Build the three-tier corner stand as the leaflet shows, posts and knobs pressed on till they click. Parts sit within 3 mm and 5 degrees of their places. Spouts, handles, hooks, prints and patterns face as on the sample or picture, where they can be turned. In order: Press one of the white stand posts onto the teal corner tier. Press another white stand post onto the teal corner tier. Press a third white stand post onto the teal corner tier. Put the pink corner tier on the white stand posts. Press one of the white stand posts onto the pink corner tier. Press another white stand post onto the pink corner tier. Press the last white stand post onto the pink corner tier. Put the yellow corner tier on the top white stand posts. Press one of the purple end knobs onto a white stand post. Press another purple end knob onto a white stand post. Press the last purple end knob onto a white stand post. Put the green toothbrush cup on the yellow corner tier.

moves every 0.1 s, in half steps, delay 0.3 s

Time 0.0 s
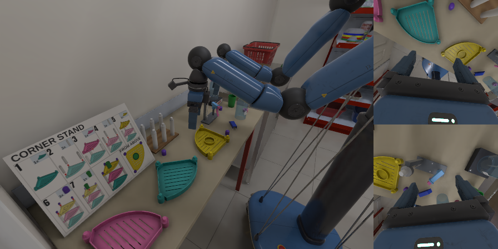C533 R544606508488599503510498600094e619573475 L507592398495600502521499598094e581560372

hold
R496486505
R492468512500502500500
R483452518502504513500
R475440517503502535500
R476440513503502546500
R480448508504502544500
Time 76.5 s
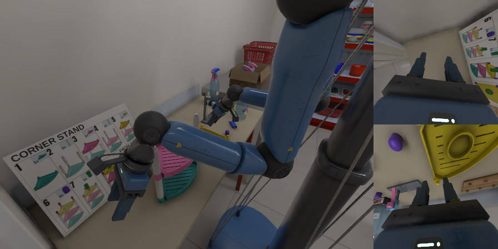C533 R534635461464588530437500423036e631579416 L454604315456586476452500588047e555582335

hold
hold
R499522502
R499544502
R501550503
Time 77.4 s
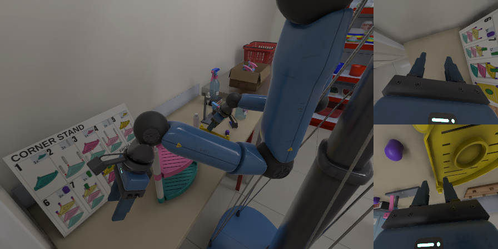C533 R534645462464588530436500423036e630580416 L454604315456587476452500588047e555582335

hold
hold
R500498500500500500486
hold
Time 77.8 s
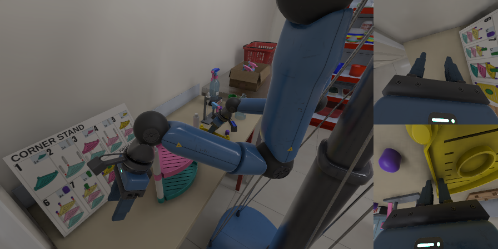C533 R535649462464588530437500423014e629580416 L454604315456586476452500588047e555582335

hold
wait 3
R500478500
R498456499
R492436499498498499500
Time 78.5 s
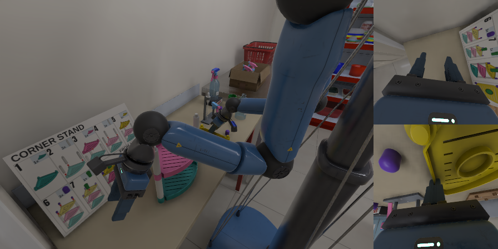C533 R535649462464588530436500423002e629580416 L454604315456586476452500588047e555582335

R482422498498496499500
R467410497500496500500
R454406497500494500500
R451404496500490500500
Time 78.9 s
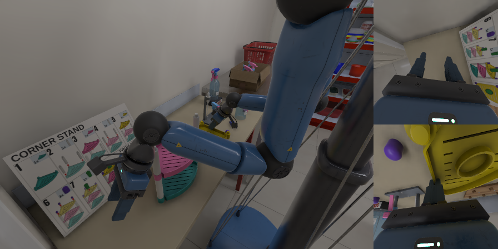C533 R533638462464588529437500422002e629580416 L454604315456586476452500588047e555582335

R451404496499484502500
R449406493499476502500
R448408493500470500500
R448408491500464500500
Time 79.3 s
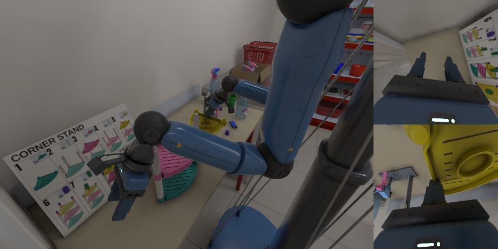C533 R524617461462588527443501418002e619582420 L454604315456586476452500588047e555582335

R448408491498460499500
R446408486498458499500
R444414479500456500500
R442430461500450500500
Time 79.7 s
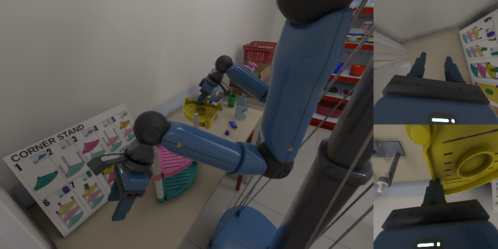C533 R511594458456588515469500405002e602582426 L454604315456586476452500588047e555582335

R437448442499444502500
R438468428499442502500
R441482418500442500500
R446492416498440499500
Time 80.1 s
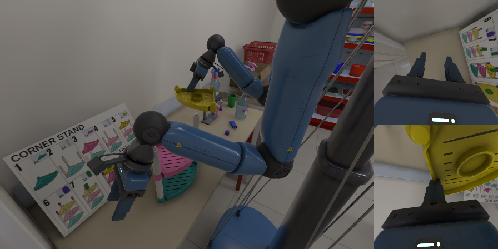C533 R500580452453588500502501400002e584578432 L454604316456586476452500588047e555582335

R449498415498440499500
R452502414498440499500
R456502413497442501500
R463502422499450502500
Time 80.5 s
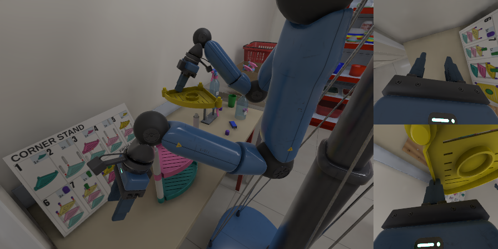C533 R487576434458588479546501411002e571574432 L454604315456586476452500588047e555582335

R472500433500458500500
R480498453500470500500
R489498471498482499500
R496500486
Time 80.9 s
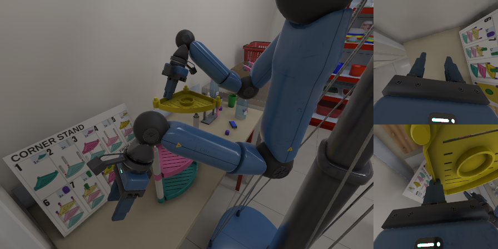C533 R478577416470588464578501438002e561568429 L454604315456586476452500588047e555582335

hold
R501500503500500500500
hold
R502498501
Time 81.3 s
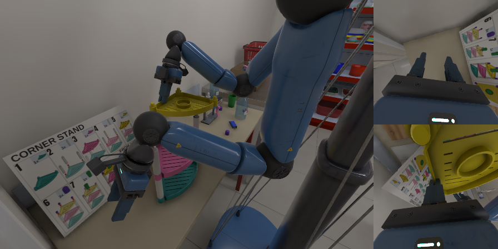C533 R475577410475588460585500448002e558567428 L454604315456587476452500588047e555582335

hold
hold
hold
R497498478500496500500
R492496455500490500500
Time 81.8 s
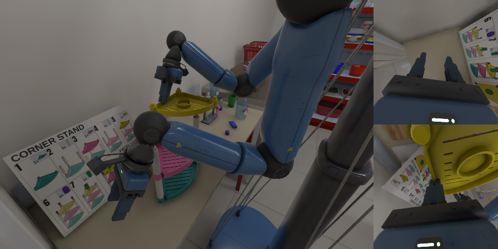C533 R476577410475588460585500448002e558567428 L454604315456587476452500588047e555582335

R490496431501478498500
R489496416501464498500
R490494412500456500500
R490496412498450499500
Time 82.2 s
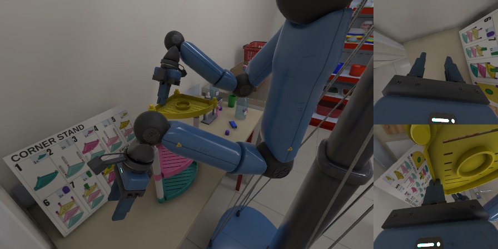C533 R474577399481588457591500459002e556565425 L454604316456586476452500588047e555582335

R491500415499448497500
R492500419501450498500
R493506428500460500500
R495512441500470500500
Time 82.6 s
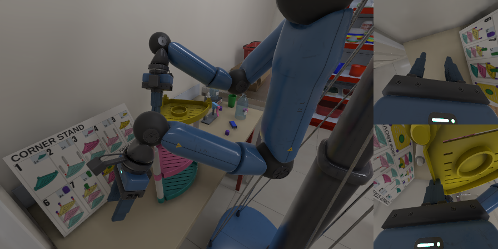C533 R472577381497588453600499492002e547557417 L454604315456586476452500588047e555582335

R497518467500482500500
R499518489
R502518501
R501516503500500500500
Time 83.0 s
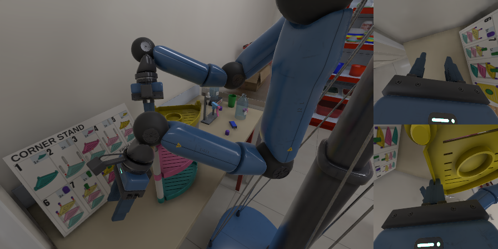C533 R471579368508588454599499516002e541550411 L454604315456587476452500588047e555582335

R501514503
R500510500
R500510500
R500510500
